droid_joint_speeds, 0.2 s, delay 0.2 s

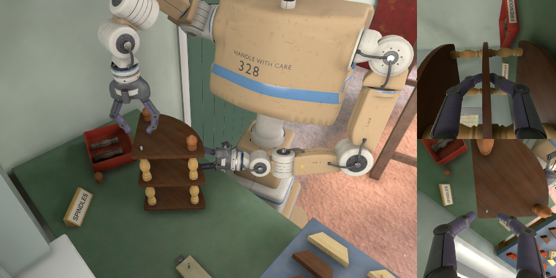R joints 134 19 -128 89 -69 41 39, 426 -234 321, -1 1 -100, -43 90 1, 39, tips 0 -28 146, 0 28 146. L joints 17 7 -72 86 3 5 18, 304 -178 137, 36 -93 1, 0 0 -100, 5, tips 0 11 145, 0 -11 145. Torso joints 511. Base. Camera 870 202 802, -67 -35 -66, -46 89 0

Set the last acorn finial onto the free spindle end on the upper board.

[-0.42, 0.46, -0.04, -0.15, -0.02, -0.45, -0.51, 0.69, 0.000, 0.000, 0.000, 0.000, 0.000, 0.000, 0.00, 0.00, 0.00, 0.00, 0.00, 0.00, 0.00, 1.00, 0.000, 0.000, 0.000, 0.000, 0.000, 0.000, 0.001, 0.000, 0.000, 0.00]
